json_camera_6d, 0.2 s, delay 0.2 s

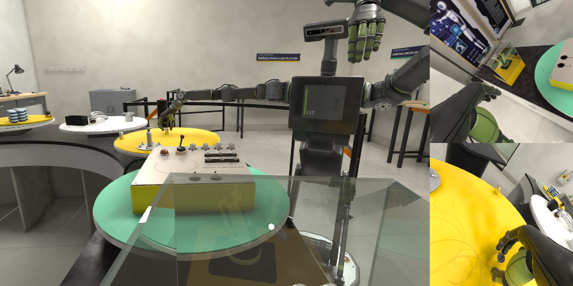R -299 -91 1575, 0 96 28, -100 2 -7, 32, tips 15 23 124, 24 70 125, 7 70 125, -10 40 66, -21 39 60. L 369 -226 669, 0 96 27, 47 -24 85, 96, tips 15 12 123, 21 -106 124, 4 -106 125, -13 -107 122, -28 -104 102. Base. Camera 464, 0 -96 -27
{"right": {"position": [-0.299, -0.091, 1.575], "rotation": [0.070, 0.277, -0.958, -0.998, 0.022, -0.066], "gripper": 0.032, "thumb": [0.015, 0.023, 0.124], "index": [0.024, 0.070, 0.125], "middle": [0.007, 0.070, 0.125], "ring": [-0.010, 0.040, 0.066], "little": [-0.021, 0.039, 0.060]}, "left": {"position": [0.369, -0.226, 0.669], "rotation": [-0.881, -0.127, 0.456, 0.473, -0.236, 0.849], "gripper": 0.096, "thumb": [0.015, 0.012, 0.123], "index": [0.021, -0.106, 0.124], "middle": [0.004, -0.106, 0.125], "ring": [-0.013, -0.107, 0.122], "little": [-0.028, -0.104, 0.102]}, "base": [0.000, 0.000, 0.000]}

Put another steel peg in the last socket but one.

{"right": {"position": [-0.300, -0.090, 1.575], "rotation": [0.070, 0.277, -0.958, -0.998, 0.022, -0.067], "gripper": 0.027, "thumb": [0.015, 0.024, 0.124], "index": [0.023, 0.069, 0.125], "middle": [0.007, 0.069, 0.125], "ring": [-0.010, 0.040, 0.066], "little": [-0.021, 0.039, 0.060]}, "left": {"position": [0.369, -0.226, 0.669], "rotation": [-0.881, -0.128, 0.455, 0.473, -0.235, 0.849], "gripper": 0.096, "thumb": [0.015, 0.012, 0.123], "index": [0.021, -0.106, 0.124], "middle": [0.004, -0.106, 0.125], "ring": [-0.013, -0.107, 0.122], "little": [-0.028, -0.104, 0.102]}, "base": [0.000, 0.000, 0.000]}
